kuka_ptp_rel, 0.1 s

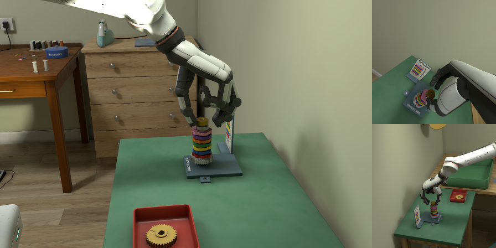R joints -12 2 103 -29 48 14, 639 101 134, -1 0 -100, 99 -10 -1, 38, tips 22 38 176, 33 98 177, 9 98 176, -14 57 92, -30 56 83. Torso joints 321. Base. Camera 393 -658 454, 24 89 -39, 97 -26 -1

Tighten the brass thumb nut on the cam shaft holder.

PTP_REL {A1 1.56, A2 0.02, A3 0.01, A4 6.76, A5 -0.72, A6 -10.42}
GRIP(24.8)
SET_thumb({thumb_x 1.0, thumb_y 12.2, thumb_z -3.5})
SET_index({index_x -0.4, index_y -3.7, index_z -0.7})
SET_middle({middle_x -0.5, middle_y -3.9, middle_z -0.9})
SET_ring({ring_x 0.0, ring_y 0.5, ring_z -2.7})
SET_little({little_x -0.2, little_y 0.8, little_z -1.8})
